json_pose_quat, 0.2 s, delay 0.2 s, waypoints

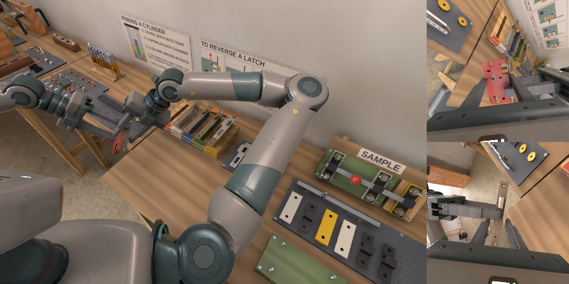R 458 0 1008, 0 71 -70, 0 -70 -71, 44. L 485 24 997, 1 -70 -71, 0 -71 70, 69. Base. Camera -21 -252 1537, 62 -5 -78, -9 -100 -1
{"right": {"position": [0.458, 0.000, 1.008], "rotation": [0.385, -0.923, -0.002, 0.000], "gripper": 0.044}, "left": {"position": [0.485, 0.024, 0.997], "rotation": [0.381, 0.925, 0.000, 0.004], "gripper": 0.069}, "base": [0.000, 0.000, 0.000]}

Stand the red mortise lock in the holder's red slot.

{"right": {"rotation": [0.384, -0.923, -0.003, -0.002], "gripper": 0.000}, "left": {"position": [0.484, 0.025, 0.998], "rotation": [0.379, 0.925, 0.000, 0.002], "gripper": 0.058}}
